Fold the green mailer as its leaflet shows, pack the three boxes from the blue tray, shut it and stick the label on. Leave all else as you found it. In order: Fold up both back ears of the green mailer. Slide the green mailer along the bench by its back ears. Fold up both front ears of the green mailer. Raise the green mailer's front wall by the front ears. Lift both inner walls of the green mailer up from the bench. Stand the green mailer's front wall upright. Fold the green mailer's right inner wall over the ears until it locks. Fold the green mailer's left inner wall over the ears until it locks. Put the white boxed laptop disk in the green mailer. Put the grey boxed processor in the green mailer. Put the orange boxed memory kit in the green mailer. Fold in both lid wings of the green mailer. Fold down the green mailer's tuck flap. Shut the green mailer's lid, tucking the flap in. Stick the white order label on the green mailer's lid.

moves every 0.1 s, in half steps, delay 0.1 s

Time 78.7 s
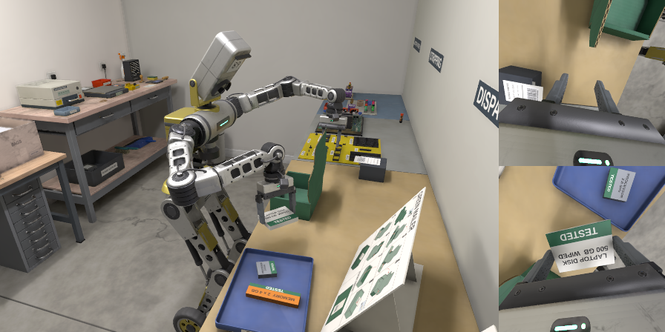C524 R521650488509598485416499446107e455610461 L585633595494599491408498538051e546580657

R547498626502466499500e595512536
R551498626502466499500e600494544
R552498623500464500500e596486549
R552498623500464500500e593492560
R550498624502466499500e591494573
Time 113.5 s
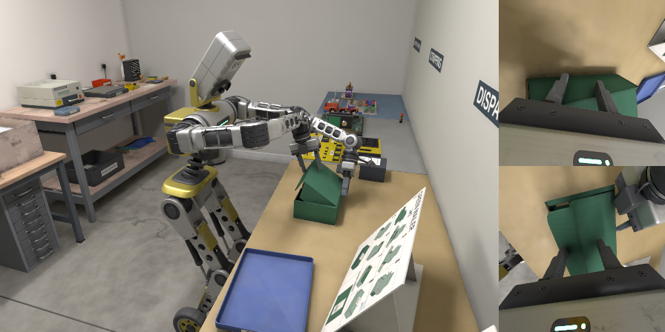C524 R561644552531594488588467465056e502586500 L590665540481587454467450420050e548604614

R494540501
R489536502500500500529 L501496502
R478526506504500510500e500504500 L516464514500498500500
R470514512508500521500e501502502 L531428528
R475504513511500529500 L533414546500498500500
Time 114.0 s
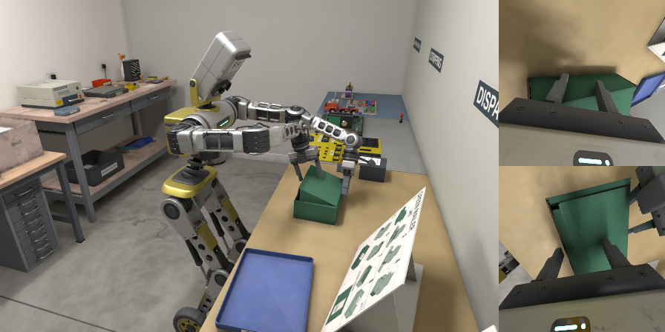C524 R557652553527596489589471465085e502589500 L592660542482587454467450420050e549601615

R484510508512500530500 L527420556502500499500
R490520504509500523500 L524444563506508487500
R494524501506500513500 L523466561512518474500
R496526500504500510500 L522484559516524465500e501460556
R498526501 L522494559517526459500e501458556
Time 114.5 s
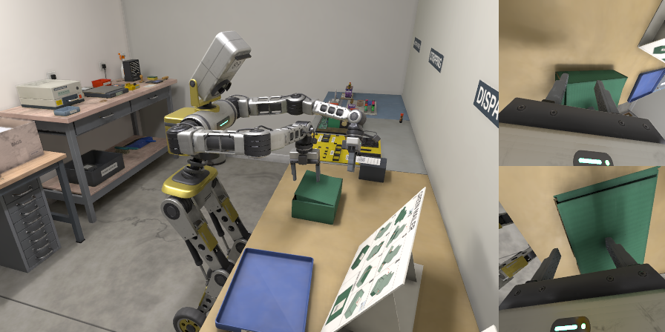C524 R554655554509600497592491463085e503594501 L600644558490591460455460420050e551590629

R498518501500500504500 L523498561518528456500e497464560
L524498558518528456500e494466555
L524496558519526458500
L524496558519526458474
L522498559518526456500
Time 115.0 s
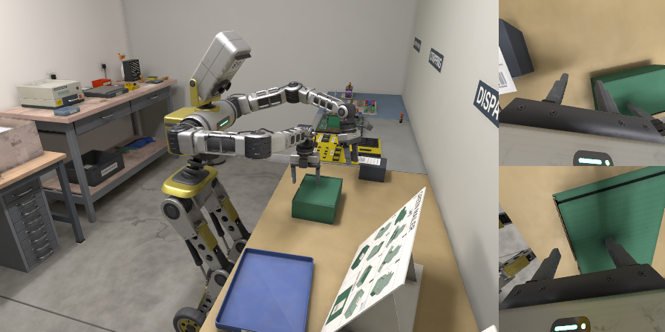C524 R554658555507600497593493463085e504595501 L606643574521595475427498432050e549581644

L517502558518526456500
L511506557519528458500
L506510555521528457500e484504562
L503512555519526458500e483516564
L503512555518526456500e481528568
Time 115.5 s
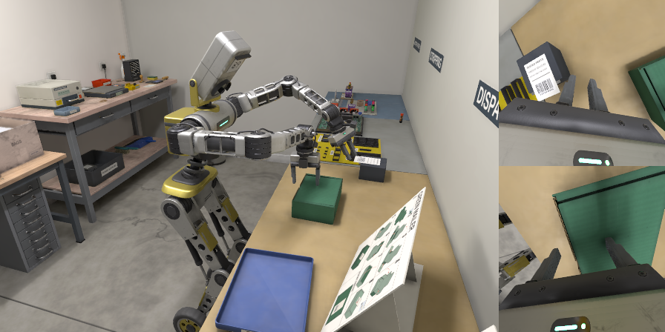C524 R554658555507600497593493463085e504595502 L609644589552583481420541456024e544580661

L503510555518526456500e476530568
L502510553518528456500e474540565
L502510553520528455500e470546565
L502508553520526455500e466546563
L501506551518526456500
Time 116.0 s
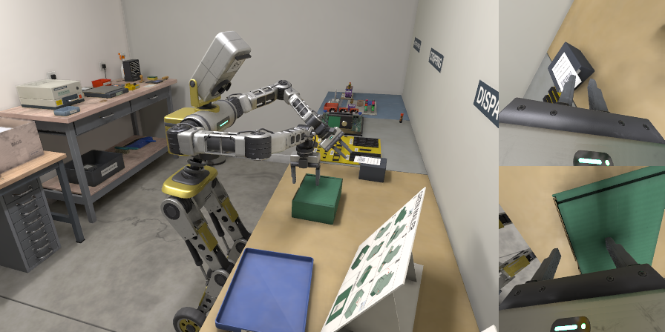C524 R554658555507600497593493463085e504595501 L609647604577560477437576485024e537591680

L500506549518528456500
L498508550520528455500
L499512545519526458500
L515520521510516475500
L531528497504506491500
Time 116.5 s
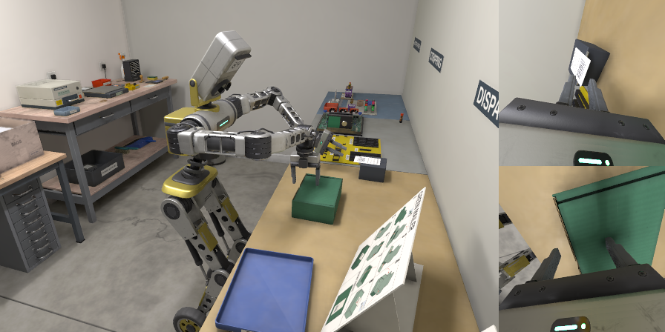C524 R554658555507600497593493463085e504595501 L609650617588532464470595511024e527600690

L529522487
L516510492
L507500496
hold
hold
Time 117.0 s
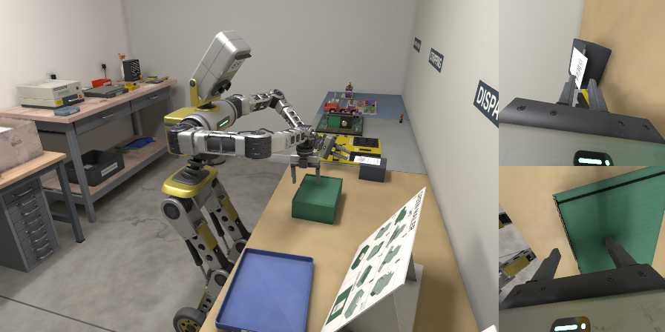C524 R554658555507600497593493463085e504595502 L614654615588531463472595512024e531601687

hold
R498496501 L517508494
R494490501 L535514488
R495484503 L542514484
R496480500500500500460 L540508485500500500476
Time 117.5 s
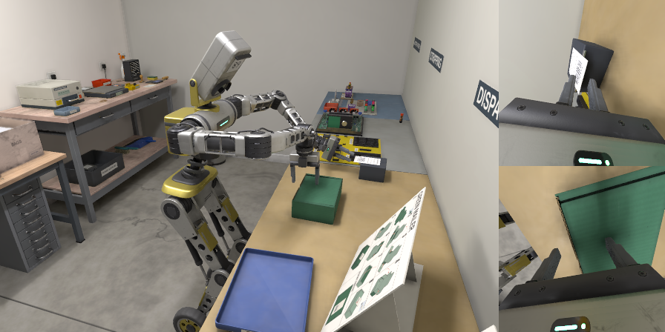C524 R553656555506600497593493463085e503594501 L620656613588531463472595512024e535602683

R506462491502506503460 L524504490
R516448481504516507466
R518460468503532505500 Le504496495
R515486460502544503500 L500510500
R514496458501548502500 L500496500
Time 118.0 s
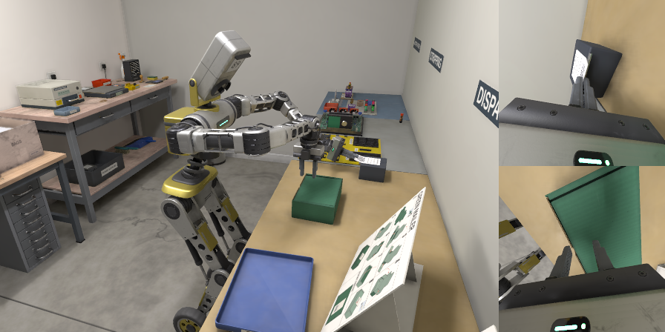C524 R556647549502600499583497444040e502590499 L623655612588529463473596511000e536602680

R513498457500548500500 L502478499
R511498456500550500500e490494483 L505456497
R511498456500550500500e492492486 L507444496
R513498457500548500500 L506436499
R512498458501548502500 L501432495
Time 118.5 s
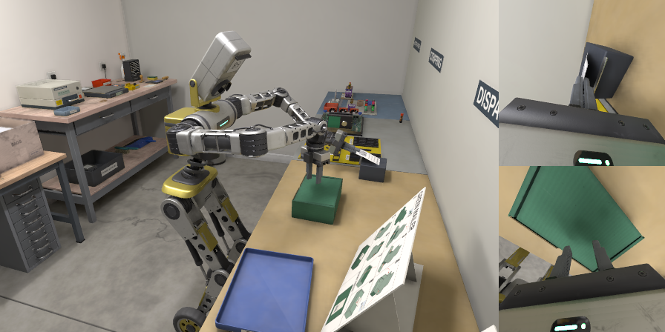C524 R559647537501600498548498412040e500590495 L625643611588531463472595512000e535596682

R511500456503550501500 L480446475
R513500457502550499500 L456462452501500502500
R513498457500548500500 L440482436
R512498458500548500500 L433496429501500502500
R512498458500548500500e496496493 L429502426
